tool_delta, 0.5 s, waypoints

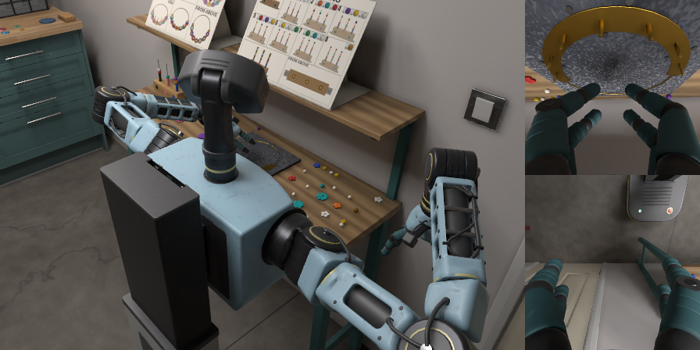R 307 635 597, 0 100 0, -68 0 73, 112, tips 19 -66 131, 19 66 131, -19 66 131, -19 -66 131. L -54 831 1348, 56 74 37, -55 1 83, 28, tips 18 22 131, 19 -22 131, -19 -22 131, -19 22 131. Base. Camera 1706, 0 58 81, 100 -1 0

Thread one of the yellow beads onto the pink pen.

R500500500500500500500m500500500r500500500 L500500500500500500501i500500500m500500500r500500500 B499350501
